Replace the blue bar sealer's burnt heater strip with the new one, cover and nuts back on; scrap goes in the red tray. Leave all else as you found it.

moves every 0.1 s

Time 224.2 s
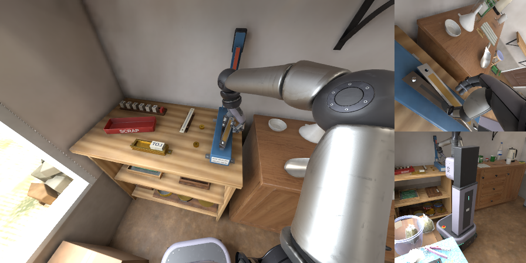C546 R535593347468594509588533465034t513516604i520563605m506563605r492534555e555522285 E493546

R497509499
R496508500500501503500
R497506500
R498504500
hold
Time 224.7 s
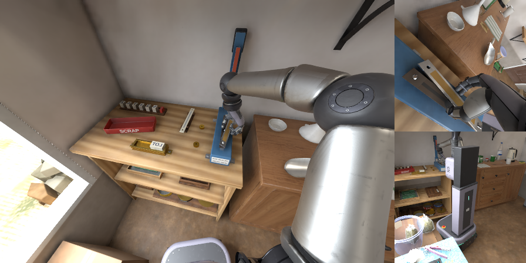C546 R534596348464593509586537464034t513516604i520562605m506563605r492534555e556524285 E493546

R499501499
hold
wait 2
Rt500505500i500496500m500496500
hold
Ri500496500m500496500
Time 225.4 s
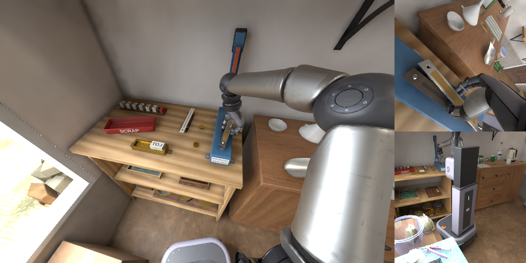C546 R534596347464593509586536464028t513519604i520560605m506560605r492534555e556524285 E493546

Rt500504500i500496500m500496500
Rt500504500i500496500m500496500
Rt500499500i500496500m500496500
Rt500503499i500499500m499500500
Rt501508498i500498499m500498499r500500499
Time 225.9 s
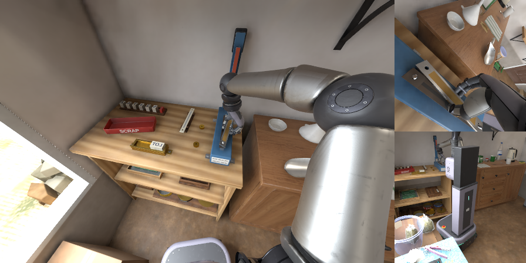C546 R534596347464593509586536464024t513520604i520556605m505557605r492534555e556524285 E493546

Rt501514497i500497499m500497499r500500497
Rt501512497m500496498
Ri499494498m500495498
Ri499494499m499494498r500500498
R499499500r500500498
Rr500500498
hold
